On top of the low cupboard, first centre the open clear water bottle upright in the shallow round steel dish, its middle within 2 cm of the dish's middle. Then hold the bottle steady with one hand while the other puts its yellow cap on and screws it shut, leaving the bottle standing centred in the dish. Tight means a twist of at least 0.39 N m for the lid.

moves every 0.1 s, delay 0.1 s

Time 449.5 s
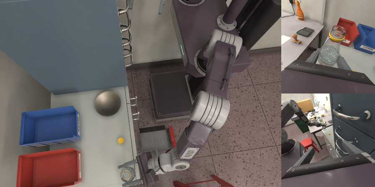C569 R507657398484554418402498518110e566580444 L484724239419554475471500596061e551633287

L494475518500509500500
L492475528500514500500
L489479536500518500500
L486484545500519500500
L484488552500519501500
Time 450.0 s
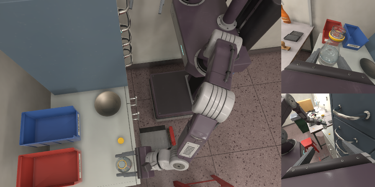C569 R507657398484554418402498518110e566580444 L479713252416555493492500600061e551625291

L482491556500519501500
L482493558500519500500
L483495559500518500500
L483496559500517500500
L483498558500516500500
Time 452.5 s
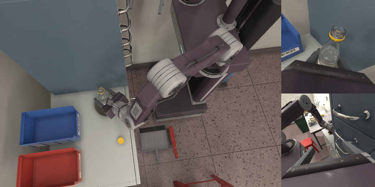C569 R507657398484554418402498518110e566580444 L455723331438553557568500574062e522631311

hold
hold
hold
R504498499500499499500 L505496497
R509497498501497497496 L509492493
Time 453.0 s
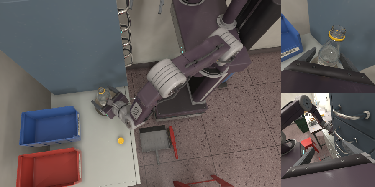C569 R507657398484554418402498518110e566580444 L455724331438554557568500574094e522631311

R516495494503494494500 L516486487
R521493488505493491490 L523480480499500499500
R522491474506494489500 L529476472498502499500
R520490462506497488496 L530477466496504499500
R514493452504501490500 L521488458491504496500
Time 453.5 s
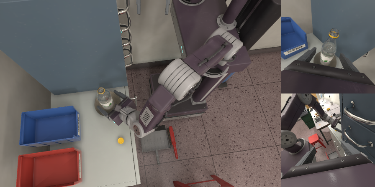C569 R516654390500562422401511509096e570580445 L466715320439555557569501573094e530623306

R507497448503506493500 L511499454487503493500
R501502447502510495500 L503507458485503492500
R497507447502513497500 L501511465483504491495
R492512449502516499500 L502513471483505491500
R488516451502517501500 L503513475484506491489
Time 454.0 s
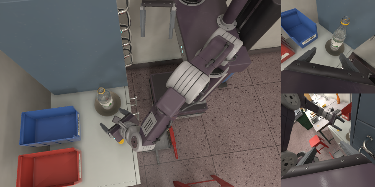C569 R517656361496568427405521524096e566580446 L471716299451575545574509566094e535621303

R485521453502517502500 L505514478484506490500
R481524456502518502500 L507514479484507490484
R477527460502518503500 L508513480485508490500
R475528464502517504500 L508512482486508490491
R476526471502516505500 L508511486487507491500
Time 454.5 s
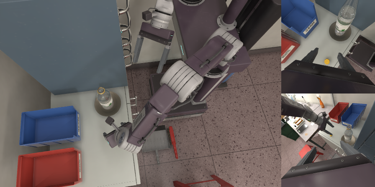C569 R508669337472571435417516553096e553582428 L474724287470591527584512553074e531623305

R477521477500514505500 L508509490489506492500
R477519481499513505500 L508508491490506492495
R473521482499514507500 L508510491490508491500
R469523483499516508500 L508512491489509489497
R470520487499516508500 L507511493489508489500
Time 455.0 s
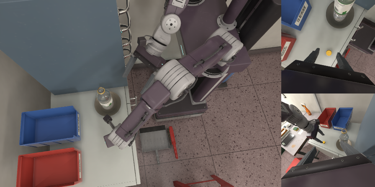C569 R494682325451568446432508573096e547592408 L478730281487598512592507539066e527626307

R474515493499514507500 L505509496491507491500
R483509498500510506500 L504506499493505494500
R490505502500507504500 L503503500495503496500
R495503503
hold
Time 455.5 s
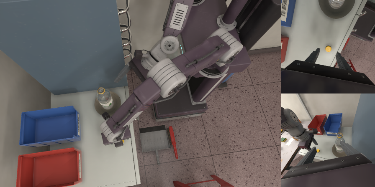C569 R484688322435563457447503585096e545602396 L479734279500600500595500530066e522630311

R500500501
hold
L501499501
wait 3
R501499502
hold
R501498502 L502499502
hold
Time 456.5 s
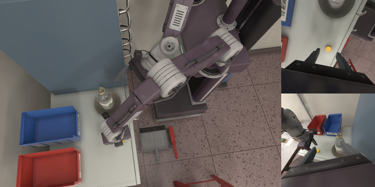C569 R484689322435563457447503585096e545603395 L479734278500600500595500530066e522631311

hold
hold
L501503501500501500495
L501508501500501500488
L501515501
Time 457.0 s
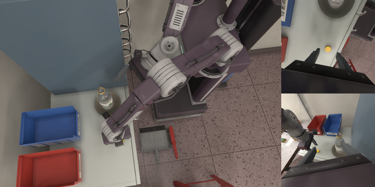C569 R484688322435563457447503585096e545603396 L480735279500600500596500529066e522631311

L501520501500500500495
L501522502
L501520501
L501515501
L501510501
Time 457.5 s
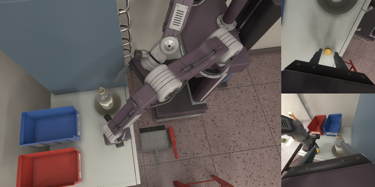C569 R484688322435563457447503585096e545603396 L480745279501600500596499529048e520639310

hold
L501501501500500500497
L501499501
hold
L500498501500500501460
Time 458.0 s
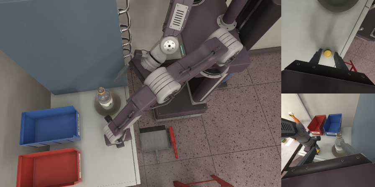C569 R484688322435563457447503585096e545602396 L480748279501600500596499529047e520641310

L500499501500500501460
L501499501500500500490
L501499501500500500490
L501499501500500500490
hold
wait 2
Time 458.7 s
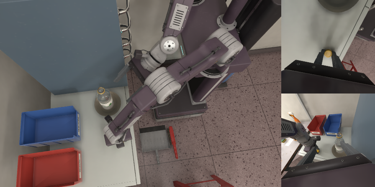C569 R484688322435563457447503585096e545603396 L480748279500600500596500529031e520641310

hold
R499501502500502501500 L500494501500502500500
R495503501500504502500 L500487502500504500500
R488505501500507504500 L498476504500507500500
R482507502499510505500 L495466506500510500500
R477510504499514506500 L491457511500513500500
R473513506499516506500 L488453516500515500500
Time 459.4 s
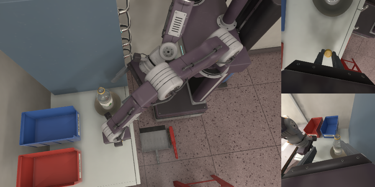C569 R479691322428560464455501589096e544607391 L478739280500600500598500519031e521634311

R470516508499517505500 L487452520500516499500
R469519510499517505500 L487453523500516499500
R472526510499514503500 L487454525500516499500
R477533508499511501495 L488454527501516500500
R483538505 L490455529501516500500
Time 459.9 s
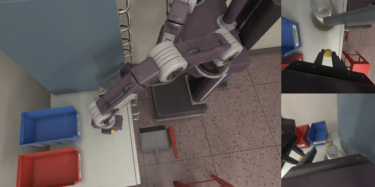C569 R463701325417554486483499598096e539626382 L471715290500600499600500491031e521620320

R489539502499502501489 L491456532501516499500
R491535500 L492458535501516499500
R490529499500499501497 L492461537500517500500
R491521500500499500500 L491468540500518500500
R493513500499499500494 L490476543500518500500
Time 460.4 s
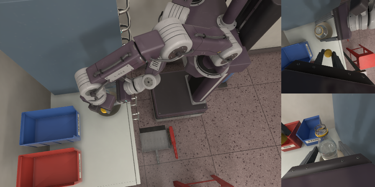C569 R456720326416553491489499599082e535646379 L466693306500600499593500462031e524609330

L490488541501516500500
R499501500500499500478 L491497536501513500500
R500499500500500500500 L494503526501509499500
L497504516500506500500
L499502508500503500500
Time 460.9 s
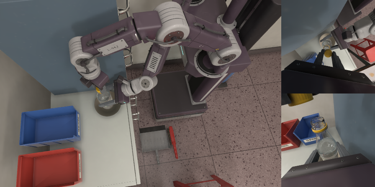C569 R454724326416553490488500599060e533650380 L461687325500600500579500439031e522607340

hold
L500499501
hold
hold
hold
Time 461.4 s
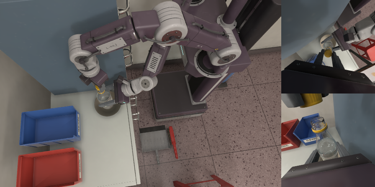C569 R454724326416553490488500599060e533651380 L460688327500600500578500437031e521608340

hold
hold
hold
L501503501
L501508501
L500510500
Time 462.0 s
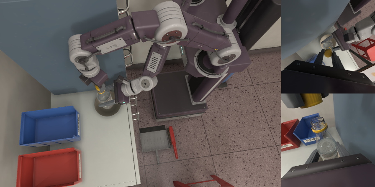C569 R454724326416553490488500599060e533651380 L460689327500600500578500437031e521608340

L500509500
L501508501
L501506502
L501504502
L501503501
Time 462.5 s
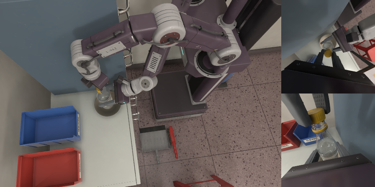C569 R454724326416553490488500599060e533651380 L460694326500600500578500437031e520609340

L501503501
L500502501
hold
L501499501
hold
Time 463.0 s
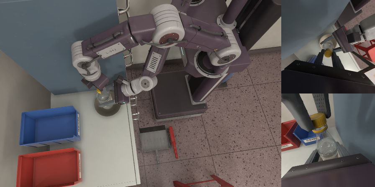C569 R454724326416553490488500599060e533650380 L460695326500600500578499437031e520610340

hold
L501500501500507500500
L501501502500519500500
L501502502500533500500
L501502501501545500500
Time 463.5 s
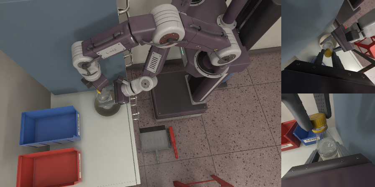C569 R454724326416553490488500599060e533651380 L460695326500600500570500428031e520610340

L501502501501552500500
L501502502500554500500
L501502502500554500500
L501501502500554499500
L501501502501554499500
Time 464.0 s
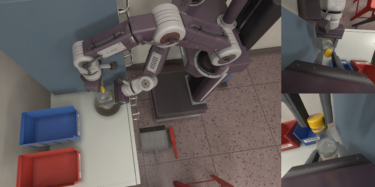C569 R454724326416553490488500599060e533651380 L460696326500600499487499401031e520609340

L501502502501554500500
L502502502500554500500
L502502502500554499500
L501502502500555499500
L501502502500555499500
